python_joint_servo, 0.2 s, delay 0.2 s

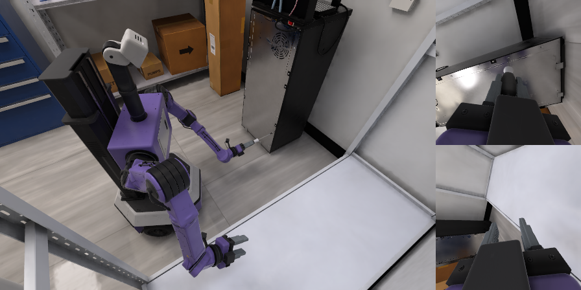R joints 145 25 -45 123 -100 76 57, 440 -445 444, 81 31 -50, -21 -64 -74, 47. L joints 25 23 114 68 -88 88 154, 598 243 243, 89 45 0, -22 43 -88, 29. Torso joints 249. Base. Camera 354 -671 1312, 2 65 -76, 100 -6 -3
right.servo_j([2.533, 0.437, -0.779, 2.150, -1.742, 1.321, 0.995])
right.gripper.move(0.047)
left.servo_j([0.433, 0.410, 1.994, 1.185, -1.528, 1.531, 2.691])
left.gripper.move(0.029)
torso.move(0.249)
base.move(0.000, 0.000, 0.000)

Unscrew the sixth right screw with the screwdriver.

right.servo_j([2.532, 0.438, -0.779, 2.149, -1.741, 1.321, 0.993])
left.servo_j([0.441, 0.416, 1.976, 1.190, -1.523, 1.546, 2.189])
left.gripper.move(0.020)
